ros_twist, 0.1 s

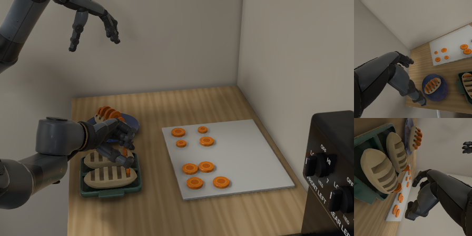R 474 -244 994, 69 -45 -57, 57 82 5, 28, tips 17 16 108, 27 77 109, 6 44 75, -13 40 67. L 505 6 1187, 0 0 -100, -100 0 0, 96, tips 17 13 122, 29 -106 123, 6 -107 125, -18 -107 121. Base. Camera 26 -1090 1637, 48 72 -50, 83 -56 0

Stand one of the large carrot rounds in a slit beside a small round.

right_twist: {linear: {x: 0.076, y: -0.054, z: -0.018}, angular: {x: 0.42, y: 0.40, z: -0.42}}
right_gripper: {position: 0.030}
right_thumb: {thumb_x: 0.000, thumb_y: 0.000, thumb_z: 0.000}
right_index: {index_x: 0.000, index_y: 0.000, index_z: 0.000}
right_middle: {middle_x: 0.000, middle_y: 0.000, middle_z: 0.000}
right_ring: {ring_x: 0.000, ring_y: 0.000, ring_z: 0.000}
left_twist: {linear: {x: 0.000, y: 0.000, z: 0.000}, angular: {x: 0.00, y: 0.00, z: 0.00}}
left_gripper: {position: 0.096}
left_thumb: {thumb_x: 0.000, thumb_y: 0.000, thumb_z: 0.000}
left_index: {index_x: 0.000, index_y: 0.000, index_z: 0.000}
left_middle: {middle_x: 0.000, middle_y: 0.000, middle_z: 0.000}
left_ring: {ring_x: 0.000, ring_y: 0.000, ring_z: 0.000}
cmd_vel: {linear: {x: 0.000, y: 0.000}, angular: {z: 0.00}}
